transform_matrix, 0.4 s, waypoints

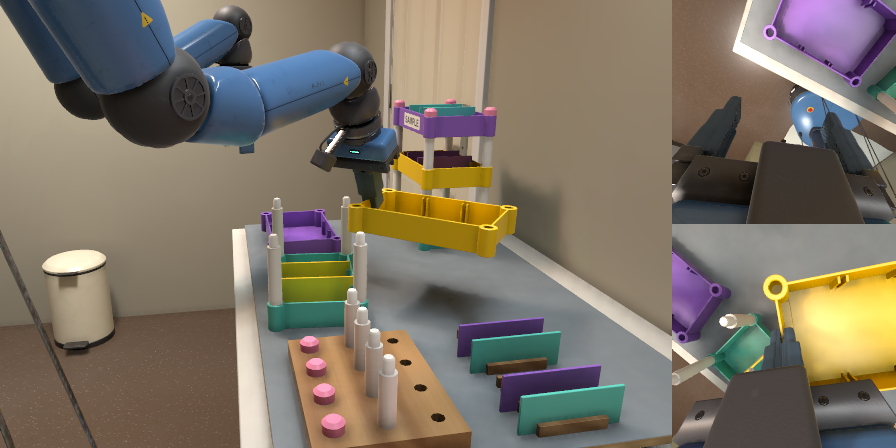R 597 66 167, 34 24 -91, 55 -83 -1, 2. L 487 412 217, 0 0 -100, 0 -100 0, 94. Base. Camera 138 -688 394, 44 85 -29, 89 -46 0
right matrix: 0.761 0.551 0.341 0.597 0.497 -0.834 0.239 0.066 0.416 -0.012 -0.909 0.167; gripper: 0.002
left matrix: 1.000 0.000 -0.001 0.487 0.000 -1.000 0.000 0.412 -0.001 0.000 -1.000 0.217; gripper: 0.094
base: 0.000 0.000 0.000

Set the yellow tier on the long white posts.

right matrix: 0.904 0.094 0.417 0.573 0.084 -0.996 0.043 0.106 0.420 -0.004 -0.908 0.206; gripper: 0.000
left matrix: 1.000 0.000 0.000 0.487 0.000 -1.000 0.000 0.412 0.000 0.000 -1.000 0.217
